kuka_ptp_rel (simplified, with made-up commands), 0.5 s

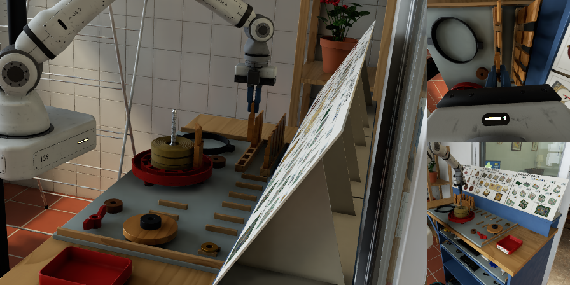R joints -37 41 80 0 59 115, 564 380 166, 1 0 -100, 98 21 1, 7. Torso joints 549. Base. Camera 1111 -1098 604, -39 86 -33, 90 43 6

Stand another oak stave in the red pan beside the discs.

PTP_REL {A1 6.48, A2 -12.91, A3 11.59, A4 0.23, A5 1.35, A6 -52.14}
GRIP(0.0)
